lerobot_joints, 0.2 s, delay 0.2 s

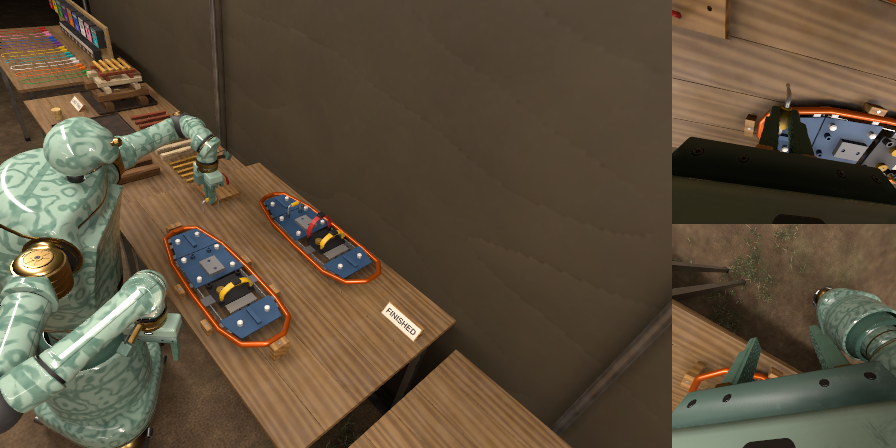R joints 102 89 -69 134 -124 130 97, 358 -372 952, 0 -1 -100, -99 13 0, 66. L joints 107 55 -75 126 149 -131 -26, 424 224 961, 0 1 -100, 56 -83 -1, 13. Torso joints 204. Base. Camera 572 -970 1829, 19 76 -62, 98 -14 12
{"right_j1.pos": 101.5, "right_j2.pos": 88.9, "right_j3.pos": -68.8, "right_j4.pos": 133.9, "right_j5.pos": -124.4, "right_j6.pos": 129.5, "right_j7.pos": 97.2, "right_grip.pos": 60, "left_j1.pos": 107.2, "left_j2.pos": 54.6, "left_j3.pos": -74.7, "left_j4.pos": 126.0, "left_j5.pos": 148.8, "left_j6.pos": -130.6, "left_j7.pos": -25.9, "left_grip.pos": 11, "t1.pos": 203.9, "forward.pos": 0.0, "left.pos": 0.0, "turn_left.pos": 0.0}

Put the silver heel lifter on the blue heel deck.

{"right_j1.pos": 101.5, "right_j2.pos": 89.0, "right_j3.pos": -68.8, "right_j4.pos": 133.9, "right_j5.pos": -124.3, "right_j6.pos": 129.4, "right_j7.pos": 97.2, "right_grip.pos": 60, "left_j1.pos": 111.1, "left_j2.pos": 37.2, "left_j3.pos": -78.5, "left_j4.pos": 124.0, "left_j5.pos": 146.8, "left_j6.pos": -124.6, "left_j7.pos": -14.3, "left_grip.pos": 0, "t1.pos": 203.9, "forward.pos": 0.0, "left.pos": 0.2, "turn_left.pos": 0.0}
